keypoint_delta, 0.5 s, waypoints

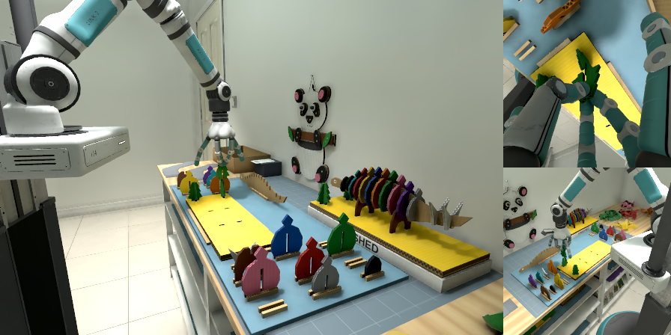R -112 206 997, 2 100 -2, 40 -2 -92, 2, tips 0 -9 145, 89 -29 145, 6 7 146, -6 7 146, -90 -29 145. Base. Camera 371, 0 22 97, 100 1 0

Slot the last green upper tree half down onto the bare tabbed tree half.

R499508500499500504503500496t500520486i500500500m487483486r513485488l500500500
